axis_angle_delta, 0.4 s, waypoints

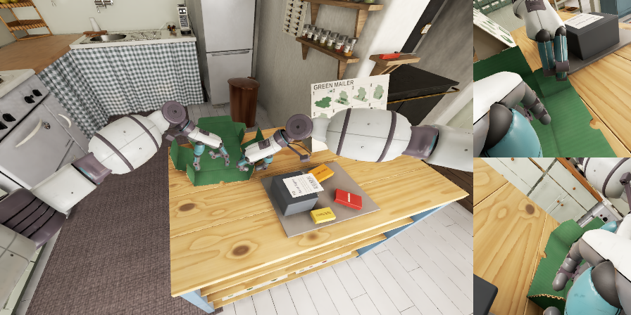R 660 -178 38, 18 13 -97, 8 99 15, 13, tips 24 35 133, 26 82 135, 8 54 93. L 721 -36 36, -22 -4 -98, 6 100 -5, 71, tips 22 9 151, 21 -110 155, 9 -55 93. Base. Head -13 45. Camera 222 -18 571, 69 -16 -71, -22 -97 0

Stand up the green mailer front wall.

right position: 0.0 0.0 0.0; rotation: 0.73 0.69 0.03 0.1; gripper: 1.3; thumb: 0.0 0.0 0.0; index: 0.0 0.1 0.1; middle: 0.0 0.0 -0.1
left position: 0.8 -0.1 -0.2; rotation: 0.40 0.90 -0.19 2.6; gripper: 5.7; thumb: 0.0 -1.4 0.2; index: 0.0 0.1 0.0; middle: 0.0 0.1 -0.1
base: 0.0 0.0 0.0
head: -0.2 0.0
